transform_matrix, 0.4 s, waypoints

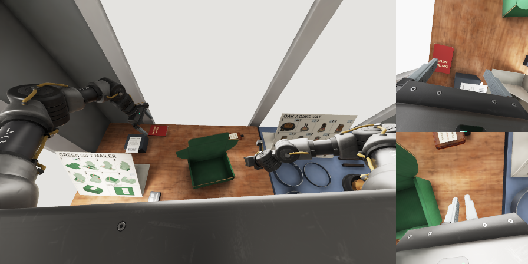R 391 -312 112, 38 -1 -93, 12 -99 5, 16. L 606 274 192, -3 -33 -95, -99 12 -1, 110. Base. Camera 119 -4 848, 54 -3 -84, -5 -100 0
right matrix: 0.918 0.116 0.379 0.391 0.127 -0.992 -0.006 -0.312 0.375 0.053 -0.925 0.112; gripper: 0.016
left matrix: -0.116 -0.993 -0.034 0.606 -0.938 0.120 -0.325 0.274 0.327 -0.006 -0.945 0.192; gripper: 0.110
base: 0.000 0.000 0.000

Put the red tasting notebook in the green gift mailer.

right matrix: 0.920 0.099 0.378 0.388 0.112 -0.994 -0.012 -0.317 0.375 0.054 -0.926 0.112
left matrix: -0.069 -0.997 -0.023 0.574 -0.943 0.073 -0.326 0.304 0.327 -0.001 -0.945 0.192
base: 0.015 0.000 -0.056
